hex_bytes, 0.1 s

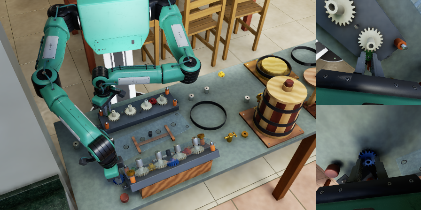R -163 1066 613, 17 98 4, -22 -1 98, 29. L -240 1037 933, 0 100 0, -49 0 -87, 14. Base. Camera 1092, 0 73 68, 100 1 0

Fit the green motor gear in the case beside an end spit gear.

7FF7FB8028017FF7F6FFC7F8802801800800800BCE800800800
